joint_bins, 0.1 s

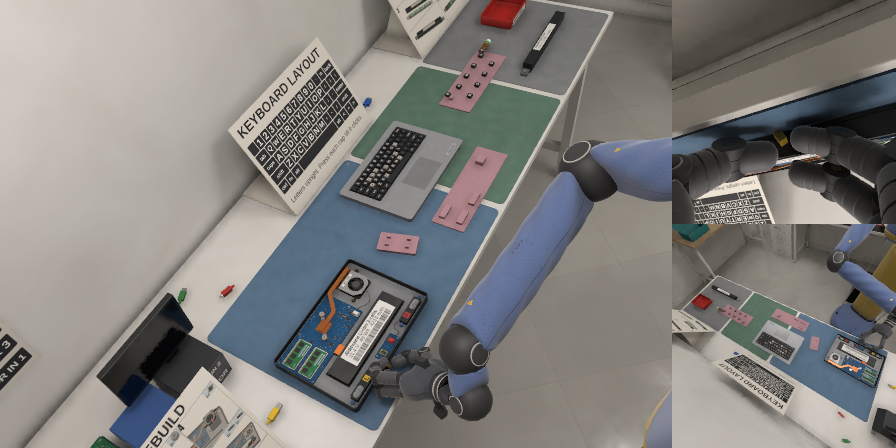R joints 57 -1 -108 97 -51 -90 79, 613 279 19, 81 12 -58, 1 98 22, 8, tips 0 -16 159, 15 14 160, -15 15 160. Torso joints 835. Base. Camera 89 583 1239, 58 -28 -77, -58 -80 -14

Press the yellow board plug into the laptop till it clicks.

130 128 126 128 130 130 131 17 128 128 128 128 128 128 128 128 128 128 128 128 128
